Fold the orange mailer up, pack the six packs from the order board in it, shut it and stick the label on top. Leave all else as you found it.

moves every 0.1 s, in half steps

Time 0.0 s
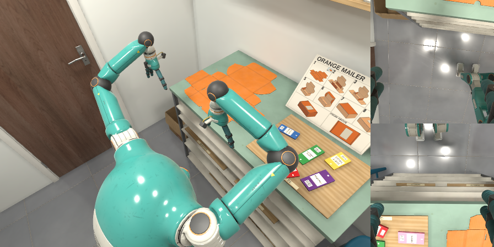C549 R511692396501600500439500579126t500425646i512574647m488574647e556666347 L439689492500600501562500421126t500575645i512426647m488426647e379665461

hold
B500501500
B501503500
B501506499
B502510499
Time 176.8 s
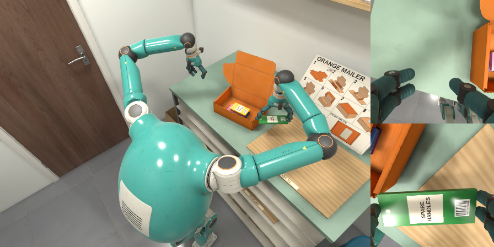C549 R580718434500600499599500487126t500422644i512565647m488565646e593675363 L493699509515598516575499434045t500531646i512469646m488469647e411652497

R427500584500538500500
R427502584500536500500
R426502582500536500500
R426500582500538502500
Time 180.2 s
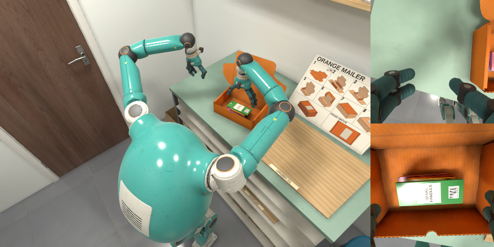C549 R548718471500600500576500435126t500422644i512577645m488576645e572674403 L493699509515598516575499434045t500531646i512469646m488469647e411652497

hold
hold
R500492500e498486498 L500492500
R500474500502500498500e493466495 L500472500502500500500e503504506
R500450500e485448490 L498452498504500499500e503500506
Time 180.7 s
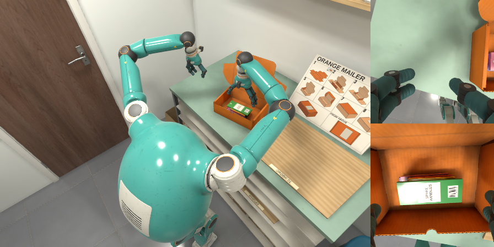C549 R548715471501600500576499435126t500422644i512577645m488576645e571670402 L493696509515597517575500434045t500531646i512469646m488469647e411652497

R498440498502500498500e478436489 L497442496502500498500e502486500
R498436498e474434487 L500436498502500498500e505478495
R498452498500500500500e472446490 L498452498e507480493
R500464500e470452488 L500462500e505478489
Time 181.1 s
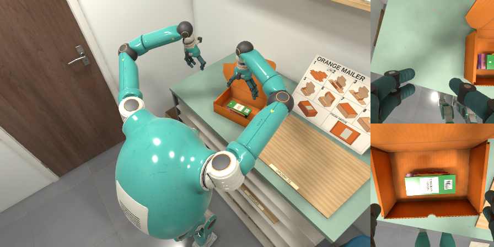C549 R548702471502600501576499435126t500422644i512577645m488576645e566657400 L492683509516597518575500434045t500531646i512469646m488469647e412648496

R500478502e464458489 L502474502e506482485
R502494502498500502500e455468492 L504492503496500503500e510490483
R502512502497500504500e469490498 L504512503e511506492
R502518502 L503518504
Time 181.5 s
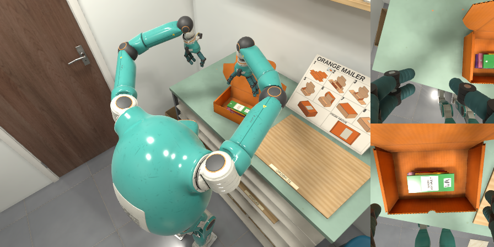C549 R548698471501600501576500435126t500422644i512577645m488576645e558649398 L493680509515597517575499434045t500531646i512469646m488469647e413645493

L500516502498500502500
hold
hold
R497496496
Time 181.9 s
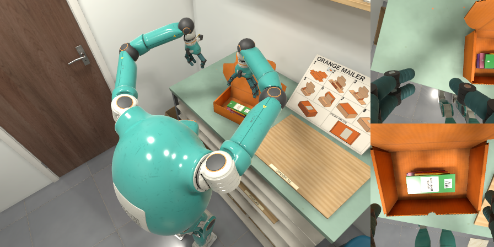C549 R548701471500600500576500435126t500422644i512577645m488576645e558651399 L493682509514598516575500434045t500531646i512469646m488469647e414647494

R495498495 L495498495 B503500500
R491498491 L491498491 B506500500
R488498487 L488500487 B510500500
R486500484 L486500484 B512500500
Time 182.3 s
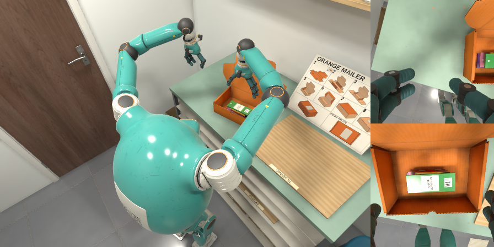C549 R547701471500600500576500435126t500422644i512577645m488576645e562651399 L493682509514598516575500434045t500531646i512469646m488469647e413647495

R486498484 L486498484 B512500499
R486498486 L486498486 B511500499
R488498487 L488498487 B508500500
R493498493 L493498491 B505500500
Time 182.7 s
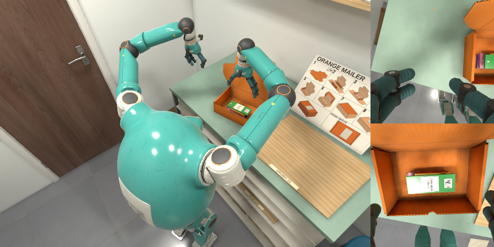C549 R548701472500600500576500435126t500422644i512577645m488576645e567651400 L493682510514598516575500434045t500531646i512469646m488469647e413646498

L496500497
hold
hold
hold
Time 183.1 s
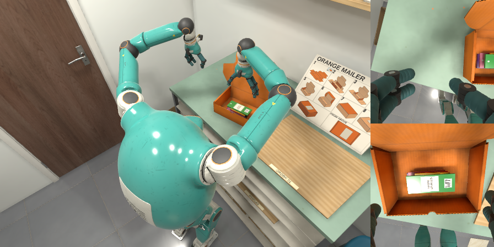C549 R548700471500600500576500435126t500422644i512577645m488576645e567651400 L493682510514598516575500434045t500531646i512469646m488469647e413646499

hold
R494506499502514500500t500505501i500494501m500497501 L513502506485492494500t500498500i500503500m500503500
R485512494504532501500t500513501i500487501m500489501 L526504511470484488500t500495499m500504499
R477518493506546501500t500512501 L535506518457476483500t500498500m500502500
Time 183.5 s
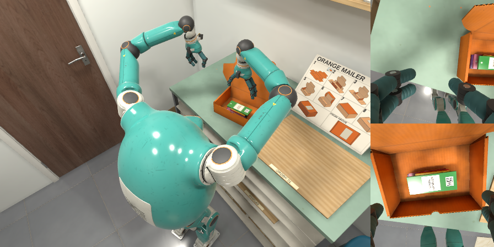C549 R546702471500600501568501427126t500428645i512571646m488573646e568651400 L496682511518598506578490439042t500530645i512471646m488471647e415648499

R473522492508554501500t500512500i500488500m500487500 L543508520449472479500t500494499i500504499m500504499
R470522490508558501500t500508500i500488500m500487500 L545510522444468477500t500501500i500501500m500500501
R470522490508558501500t500507500i500488500m500487500 L545510522444468477500
R470522490508558501500t500505500i500488500m500487500 L545508520444470477500i500499501
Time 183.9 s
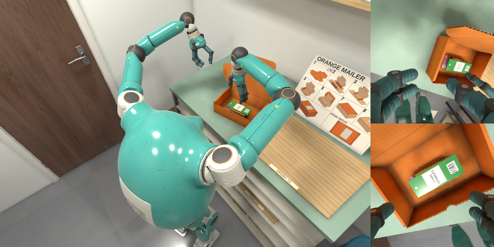C549 R541706469501600507538506408101t500440645i512557647m488558646e571653398 L504684514533592478585461464037t500527645i512473646m488473647e420655501

R468524490508560501500t500505500i500488500m500487500 L545510520444470477500m500499500
R469522492508560501500t500506500i500488500m500487500 L545512520444468477500
R469522492508558501500t500508500i500488500m500487500 L545512518444468477500
R469524492508558503500t500509500i500488500m500488500 L545512518444468477500
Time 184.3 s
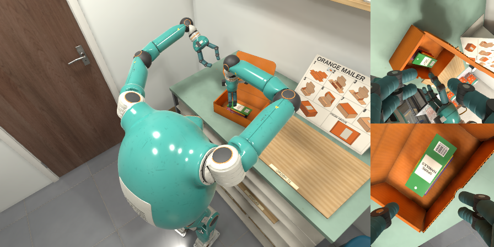C549 R535711468505599512495512401080t500446646i512543646m488543646e571655398 L514686518555569453580440504040t500529645i512472647m488472647e425665501

R470524490508560503500t500510500i500488500m500488500 L545512518444468477500
R470524490508560501500t500510500i500494500m500495500 L545514518444468477500
R471522492506556501500t500509500i500495500m500495500 L545512516446470477500
R475518493506548501500t500511500i500496500m500496500 L536510513455474480500
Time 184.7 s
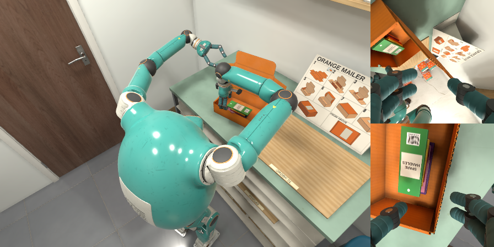C549 R527717466511598515450519416055t500459646i512531647m488531646e569657400 L526688522578533447561439551040t500529645i512472647m488472647e429677500

R483514494504536501500t500512500m500497500 L526508511466480486500
R491508495502520500500t500507499i500493499m500494499 L515502504481490492500
Rt500502500i500499500m500499500
Rt500505499i500496499m500497500 L500500500
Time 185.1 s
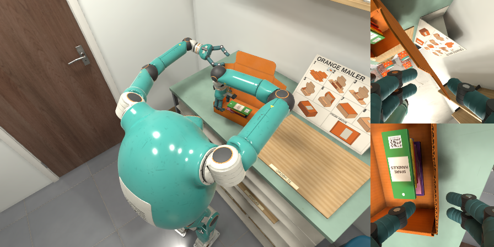C549 R525719465514598516436521426040t500469645i512526646m488527646e567658401 L530688523584519450552445566040t500529645i512472647m488472647e429683499

Rt500502501i500502501m500502501
R500502500t500502500i500502500 L502502498
R500510502 L514500486
R500520502 L529498474
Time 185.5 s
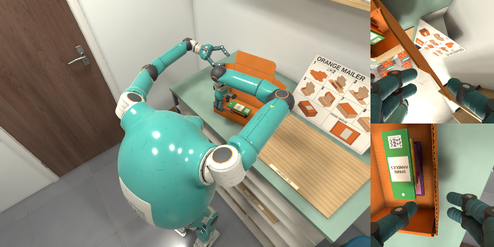C549 R525719465514598516436521426039t500471645i512527646m488528647e567658401 L531688522584519450552445566040t500529645i512472647m488472647e429683499

R500528502 L538498467502498500500
R500530502 L541496462
R500530502 L541498460
R500530502 L543498460
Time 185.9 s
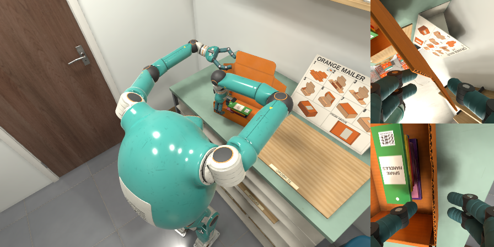C549 R525726465514598516436521426040t500471645i512528646m488528647e567662402 L539688514585519450551445566040t500529645i512472647m488472647e431684498

R500528502 L538498465
R500524502 L533496471
R500514500 L518498483
hold
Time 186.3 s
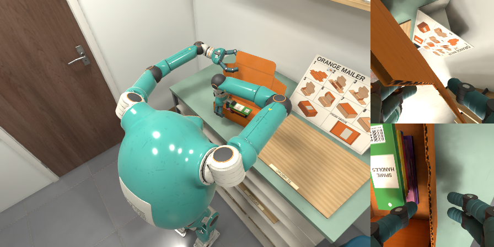C549 R525730466514598515436521426040t500471645i512528646m488528647e567665402 L546688509585519450551445566040t500529645i512472647m488472647e434685497

R500500500
L500500502
hold
Rt500504500i500496500m500495500
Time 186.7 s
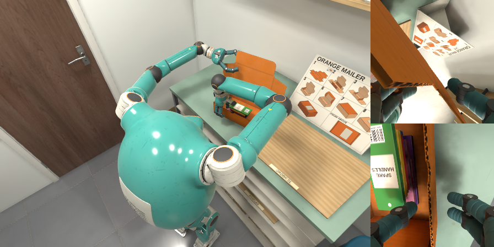C549 R525731466514598516436521426040t500471645i512528646m488528647e567665402 L546688508585519450551445566040t500529645i512472647m488472647e434685497

hold
Rt500505500i500496500m500495500
Rt500504500i500496500m500495500
Rt500504500i500496500m500495500
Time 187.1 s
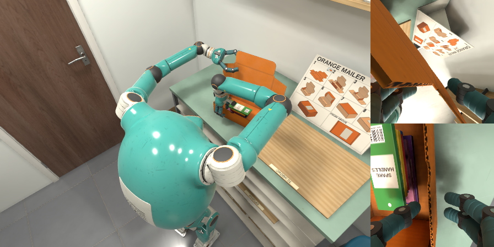C549 R525731466514598516436521426031t500476645i512524646m488523647e567665402 L546688508585519450551445566040t500529645i512472647m488472647e434685497

Rt500504500i500496500m500495500
Rt500504500i500496500m500495500
Rt500504500i500496500m500495500
Rt500504500i500496500m500495500
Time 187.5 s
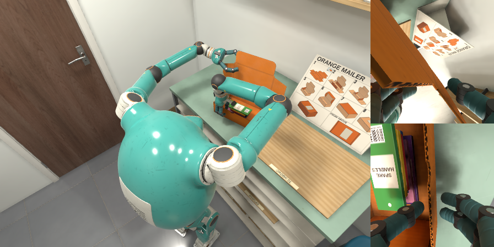C549 R525731466514598516436521426020t500481645i512519646m488517647e567665402 L546688508585519450551445566040t500529645i512472647m488472647e434685497

Rt500504500i500496500m500494500
Rt500504500i500496500m500494499
Rt500504500i500496500m500494499
Rt500504500i500496500m500495500
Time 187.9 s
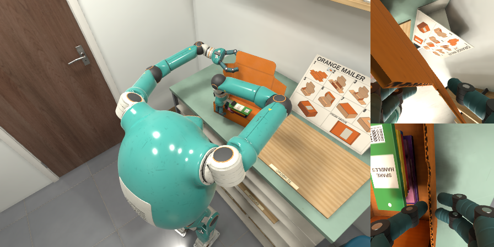C549 R525731466514598516436521426009t500486645i512514646m488510646e567665402 L546688508585519450551445566040t500529645i512472647m488472647e434685497

Rt500504500i500496500m500496500
Rt500504500i500496500m500501500
Rt500504500i500496500
Rt500505500i500496500
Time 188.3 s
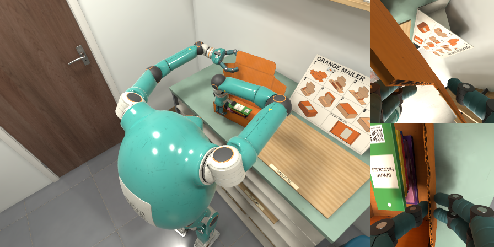C549 R525731466514598516436521426002t500490645i512510646m488509647e567665402 L546688508585519450551445566040t500529645i512472647m488472647e434685497

Rt500499500i500496500
Rt500501500i500499500m500499500
Rt500512494i500491496m500491496
Rt500524486i500483491m500482491 L500500500502500500500
Rt500530480i500477487m500477488 L500500498513502492500
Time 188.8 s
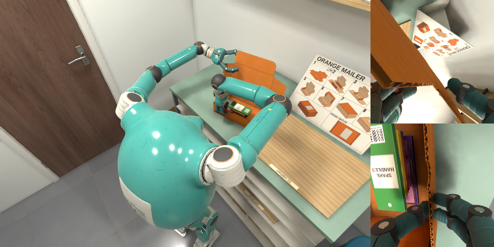C549 R525731466514598516436521426000t500493645i512508646m488508645e567665402 L546688508585519451551444565040t500529645i512472647m488472647e434685497

L500502498526506484500
L502504498534508479500
L501504496536508479500
L499502494538504479500
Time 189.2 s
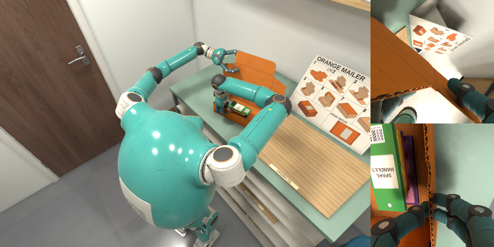C549 R525731466514598515436521426000t500493644i512507646m488507645e567665402 L546688508585519451545425548040t500529645i512472647m488472647e434687497

L495498493540498479500
L493496491540494481500
L492496489542494480500
L495496491544494482500t500500501i500502499
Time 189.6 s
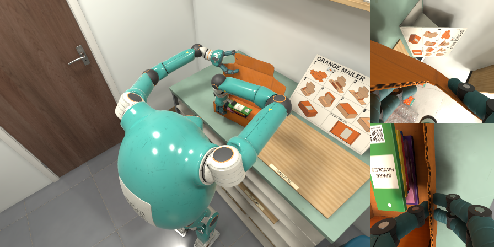C549 R525731466514598516436521426000t500493644i512507646m488507645e567665402 L545688506588520457534410528042t500529645i512470647m488472647e428689497

L497498492544496482500i500504499
L497498492546498482500t500499500i500504499m500501500
L497500492548498481500t500495499i500507499m500504499
L497498492550498481500t500491497i500510498m500507498
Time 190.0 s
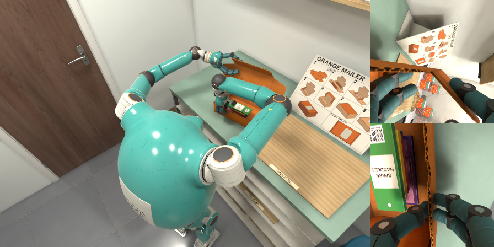C549 R526731466514598516436521426000t500493644i512507646m488507645e567665402 L544687503591521465523403500045t500532646i512466647m488472647e423691497

L497498494550500483500t500487496i500513497m500509497
L497500494550500483500t500489497m500506498e482500500
L497502494548502483500t500493498i500510498m500502500
L497506492547502486500t500498500i500503500m500498501
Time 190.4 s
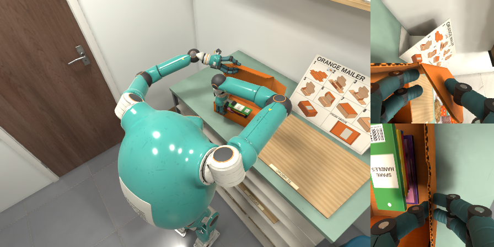C549 R525731466514598516436521426000t500493644i512507646m488507645e567665402 L543688501594522472511407464029t500525644i512476645m488480644e419691497

L499506492547502486500t500501500i500498501m500496501
L501508492547504488500t500502500i500496501m500496501
L501510492547504490500t500502500m500496501
L501510494547504490500t500502501i500495501
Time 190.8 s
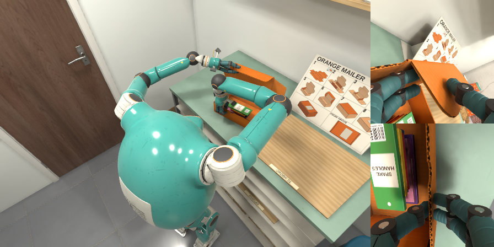C549 R525731466514598516436521426000t500493644i512507646m488507645e567665402 L543689500595522478503424435034t500527644i512477645m488476646e417692496

L497510496545506490500
L486510504535504493500i500495501m500498500
L471510512522502495500
L453508522510502499500t500500499
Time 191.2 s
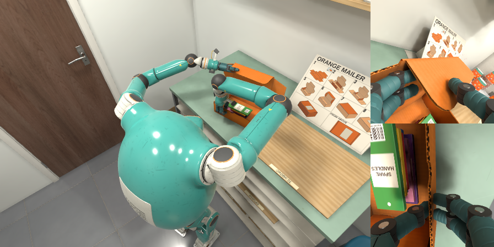C549 R525731466514598516436521426000t500493644i512507646m488507645e567665402 L540690500596522482497443418039t500531646i512476646m488474646e413694495

L439508530t500499499
L424498538t500497499
L415490542500500500500t500493499i500501500m500503500
L424486536t500488498i500505499m500506499
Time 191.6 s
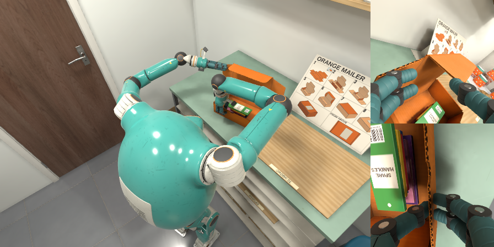C549 R525731466514598515436520426000t500493644i512507646m488507645e567665402 L525690508596522482497444417040t500530645i512472646m488474646e401695493

L443486526t500487497i500509498m500508498
L470492514t500503501i500499501m500496501
hold
hold
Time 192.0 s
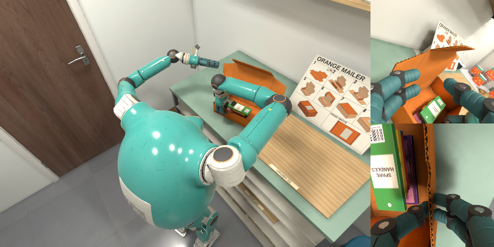C549 R525731466514598515436521426000t500493644i512507646m488507645e567665402 L517688511596522482497444417030t500524644i512476646m488477646e396694491

hold
R500496500t500522487i500483491m500484492 Lm500499500
R500492500t500508497i500494498m500494498 Li500499500
R500484500t500499500i500501500m500501500 L498500500
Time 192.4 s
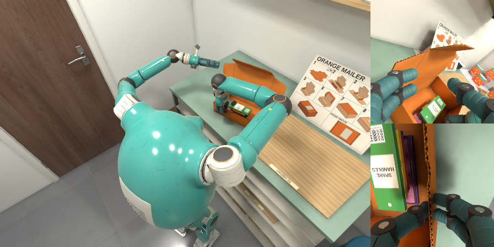C549 R525730466514598515436521426000t500493645i512507646m488507645e567664402 L518688511596522482497444417040t500529646i512473647m488472647e396694491

R500474500t500498500i500502500m500502500 L496498503
R502448500500498500500t500497499i500503499m500503499 L493496505
R507426495500490500500t500497499i500504500m500504500 L489494506502502502500
R530424482499470496500t500488500i500513500m500513500 L486492500507506505500
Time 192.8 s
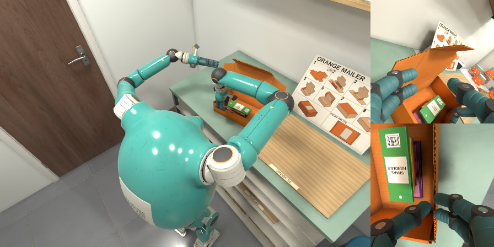C549 R526720465513598516438521424005t500489645i512511646m488510645e568659401 L516687512596523481497444417040t500529646i512472647m488472647e395693491

R556436468501446490500t500482501i500517501m500517501 L487494492513510508500
R572448462500432488500 L488496485517514510500
R573456460498428488500 L487496482520516511500
R573460460498428488500 L487496482518514512500
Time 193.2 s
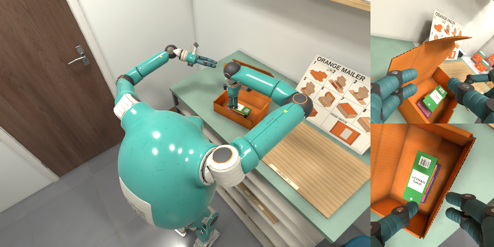C549 R539708458512597522480524405037t500472646i512526647m488526646e579652387 L513686509592532476492454411040t500529646i512472647m488472647e395689493

R573460460500426488500m500502500 L487498482518514512500
R575458460500426486500 L487498482518514512500
R575458460500426486500 L487496482520514511500
R575458460498426488500 L487496482520516511500
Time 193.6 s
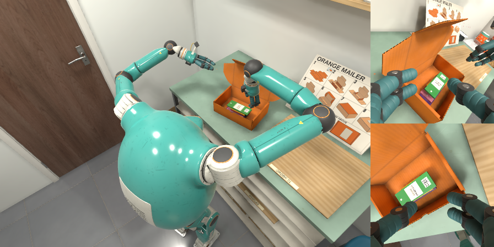C549 R555699449508596527534523409040t500471646i512527647m488528646e587649369 L510686505586543472487466407040t500529646i512472647m488472647e395684494

R573460460498424488500e518486423 L487498482518516512500
R574460462500424486500 L488498483518514512500
R572460466502426486500 L490498485518514512500
R568470477502430486500 L497498494520516513500
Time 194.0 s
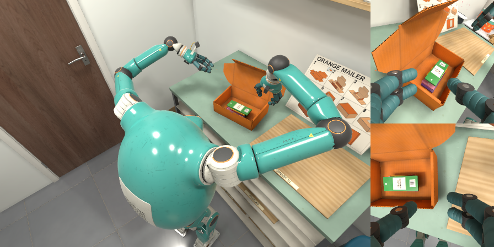C549 R571690441501596529579517441040t500471646i512528647m488528646e590647353 L507685501578554469479477405040t500529646i512472647m488472647e396679495

R561474492504430485500 L509498505522516513500
R554484511508432487500 L521500519522518513500
R548494526512434486500 L530500528522518515500
R543498537514436486500 L537498537524520517500
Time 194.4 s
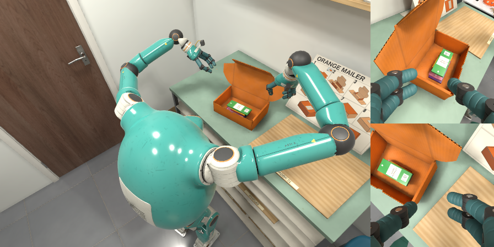C549 R581686441495594532597512481040t500471646i512528647m488528646e591649351 L510686504570565469470488405040t500529646i512472647m488472647e406675499

R540500543517436488500 L542498541526520517500
R538502545517436488500 L542500543526520517500
R538504545517438488500 L542500543526518515500
R536502546518438487500 L542500541526518515500
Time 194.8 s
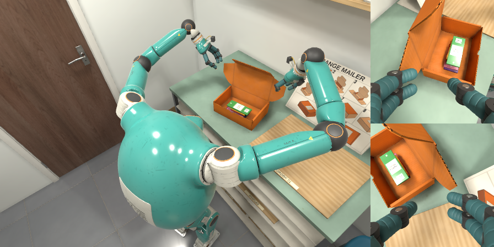C549 R590686451486591538596503529040t500471646i512528647m488528646e591653358 L518686513556578473456501410040t500529646i512472647m488472647e425669501

R536502544517440488500 L540500541526518515500
R531502536515448488500 L535500534524516513500
R522502529511462490500 L526500525517512510500
R510500515505480495500 L512500515
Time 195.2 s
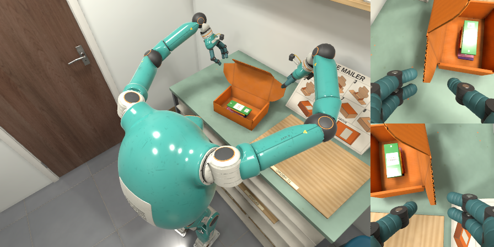C549 R597687459476588540576491564040t500471646i512528647m488528646e588656369 L526686521545587481444510418040t500529646i512472647m488472647e439662499

R503500504 L503498506504500501500
R500500500 L500500500
hold
R500504500 L502504500
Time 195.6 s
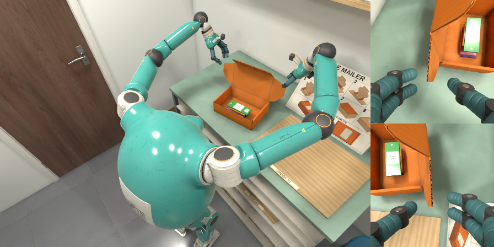C549 R597687460475588540572489568040t500471646i512528647m488528646e588656370 L527686522544588483443512419040t500529646i512472647m488472647e440661499

R495516507502500498500 L508516497
R489530512 L513532494500502498500
R486542514502502500500 L519542493
R484544516502504500500 L521546493502502498500
